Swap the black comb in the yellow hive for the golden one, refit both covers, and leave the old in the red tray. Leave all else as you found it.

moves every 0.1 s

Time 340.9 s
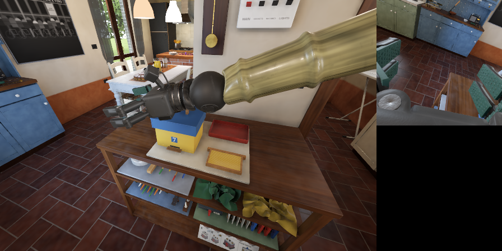C534 R456543339406525522522497597112e611482276

hold
B499500505
B497500516
B494500532
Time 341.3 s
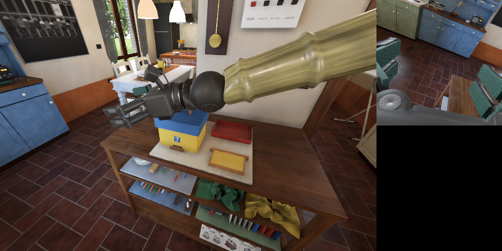C534 R456543339406525522522497597112e611482275

R498500500 B492500546
R497500500 B490499558
R498500500 B489499566
B488499569
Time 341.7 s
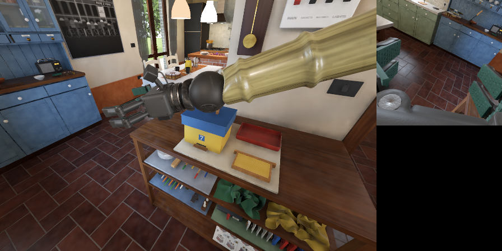C534 R455543339406525522522497597112e612482274

B487499568
R500500499 B488499565
B490499557
B492500545
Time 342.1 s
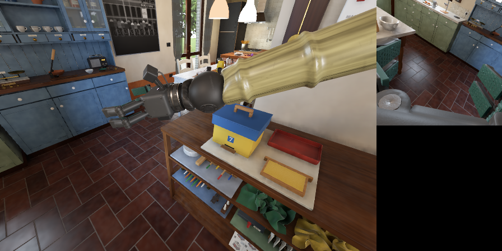C534 R455543339406525522522497597112e612482275

B494500530
B497500515
R502499500
R502500501
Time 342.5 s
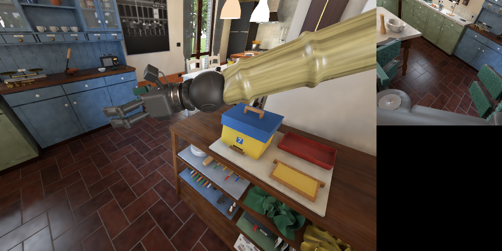C534 R456543339406525523523497597112e610482276

hold
hold
R505507512497505497500
R512516526493510494500
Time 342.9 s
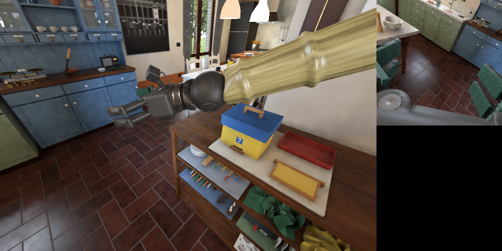C534 R458545343408528526527499596112e610482276

R518521534490514492500
R523522538489517491500e498500501
R527522539489518491500e491492496
R530522540490519491500e487488493
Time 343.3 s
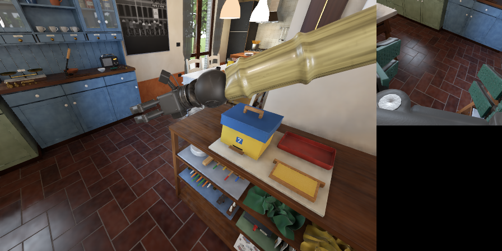C534 R468555359421544541550510586112e608481276

R535522541490522491500e485487492
R543523544488525491500e491494497
R552521546489528491500e490493497
R557521543489530492500e483488494
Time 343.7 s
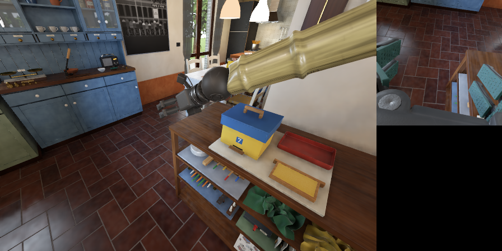C534 R488565378446561558579514559112e604478275

R560516540491532492500e475482490
R563513537492533492500e471482490
R566510533494534493500e469482491
R569507529496534494500e468483492
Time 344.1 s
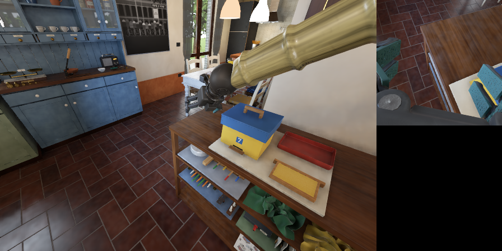C534 R516571393484572568599510513112e595472272

R569502523498533494500
R567498517499533493500
R565494513501532494500
R561492509502530494500
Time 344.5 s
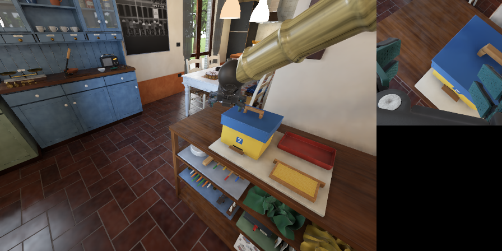C534 R545570401521572566594503467112e584467270

R556490506503528494500
R551489503504525495500e471493499
R544488500504522495500
R537489498504519495500
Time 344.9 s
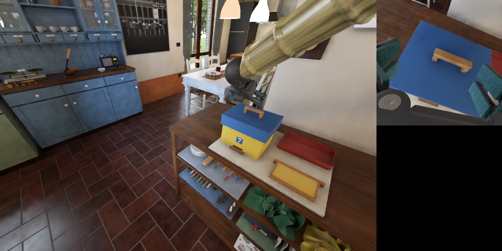C534 R565566402545567559579500439112e573464270

R524492498503513497500
R509496499
R502499499
hold
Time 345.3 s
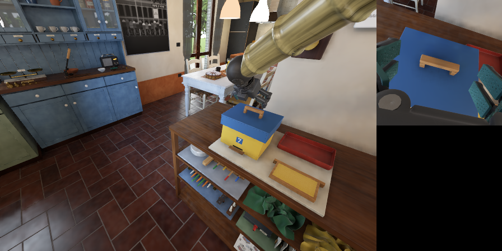C534 R571564401553564555572500430112e570464270

hold
hold
hold
R499500500
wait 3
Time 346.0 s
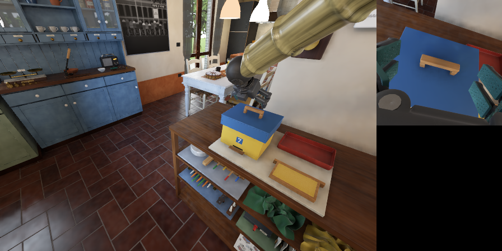C534 R571564401553564555572500430112e570464270

R504506503500501500500
R508512506
R512518509
R514521509
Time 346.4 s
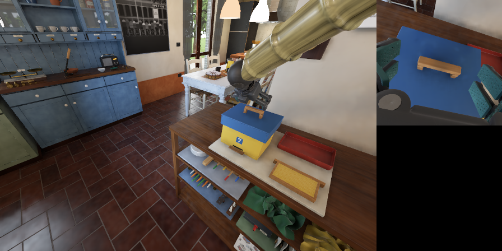C534 R573567403554564554571500430112e571466274

R514522509
R514521510
R511517509
R509513506
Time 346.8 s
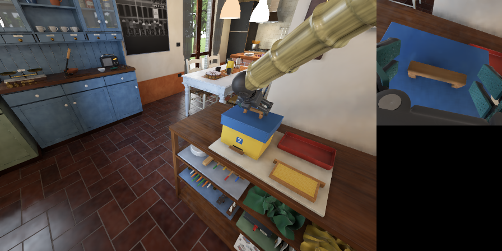C534 R580577407554564554571500430112e573470280

R504507502
hold
R499499500500501500500
R500499500500501500462
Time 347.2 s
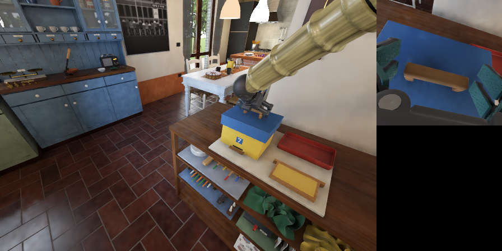C534 R581579409554564554571500429112e573471282

hold
hold
hold
hold
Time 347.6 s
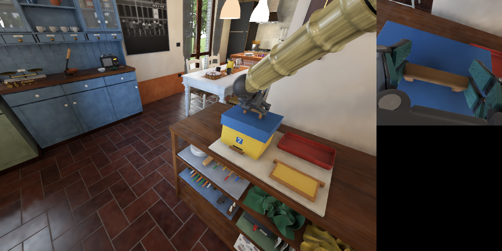C534 R581579408554564554571500429089e573471282

hold
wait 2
R499489500
R499478500
R499469501
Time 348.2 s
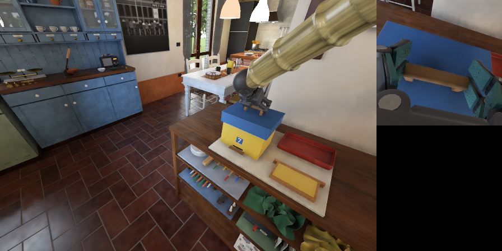C534 R581573408554564554571500429089e574470280

R497468505
R493476519e497502504
R487486534
R481492548
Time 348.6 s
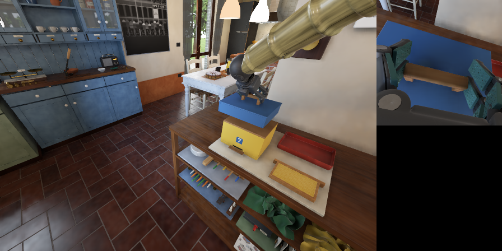C534 R578565417554565554570500429089e573471282

R479494556
R478497558
R478500559
R477504559
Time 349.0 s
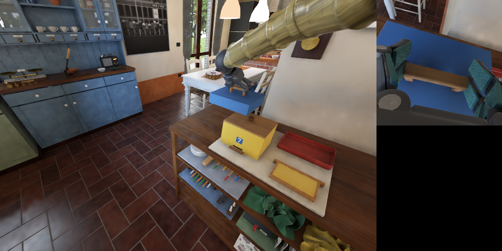C534 R569564442554565553570499429089e568485301

R477506559
R478509558501500500500
R480514554
R484527542
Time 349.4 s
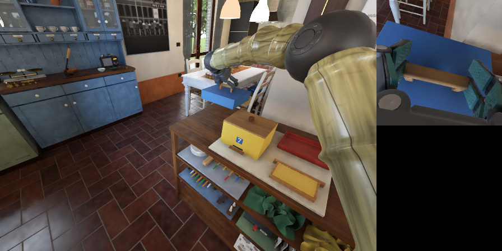C534 R558570469554565553570500428089e560507321

R489540527e483539525
R495551513501500499500e488530517
R499558503e494523512
R500558499e500520510
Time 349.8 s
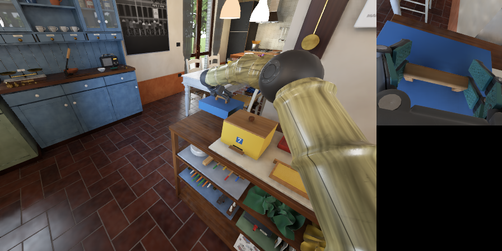C534 R557594474555564553570500428089e554522330

R501551499e509522510
R500538499e510520509
R500526499
R499517499
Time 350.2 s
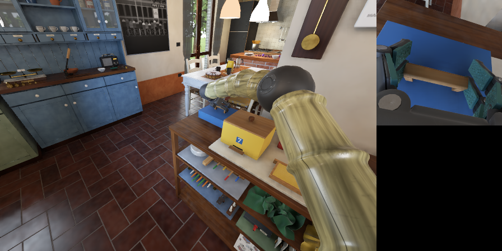C534 R556609474555565553570500428089e557530334

R499513498
R500507499
R501501499500500500522
R500499499
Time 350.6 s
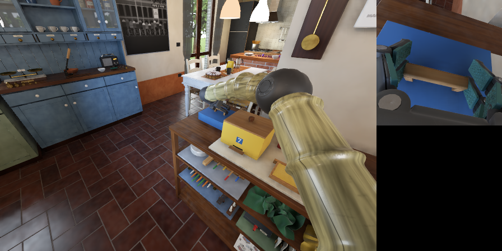C534 R557612474555564554570500428089e557532335

hold
hold
hold
hold
hold
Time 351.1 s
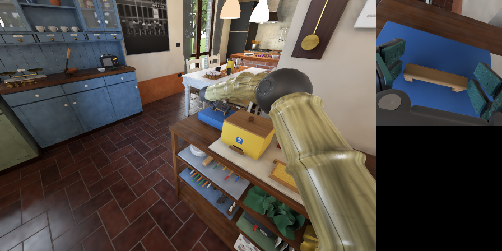C534 R557612474555564553570500428112e557532335

hold
hold
hold
R496491497
R493480492
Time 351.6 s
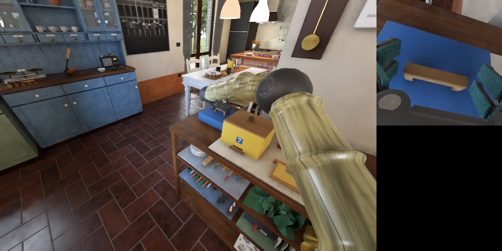C534 R556611474555565553570500428111e557531334

R491465485
R492456479
R499451471
R508452464500499500500
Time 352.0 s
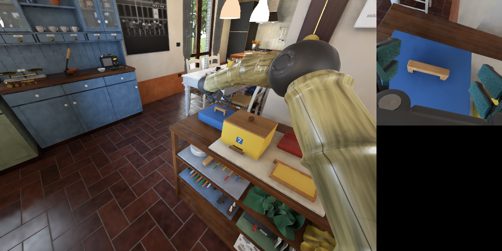C534 R554594465555564554570500429111e558515326

R514455458500497500500e518444461
R516461454499495500500
R517471449499491500500
R519481445500486501500
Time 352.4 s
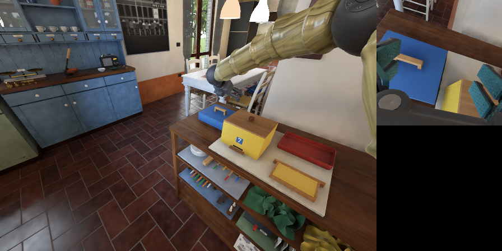C534 R559578448552564557574500433111e568491307

R521489442500483501500
R521494441499482501500
R519496442499481500500
R519496443499481500500e548478442
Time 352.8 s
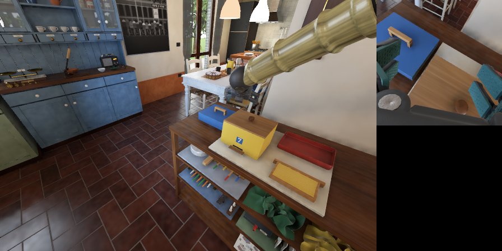C534 R569573420533563570591500458111e587475282

R519497445499482501500e547485445
R517497451499484501500e545492449
R512499464499488500500e535498461
R508500477499492500500
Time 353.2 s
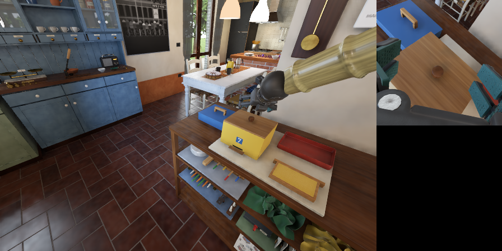C534 R576572400516564575598500480111e605471261

R503500489
hold
hold
hold
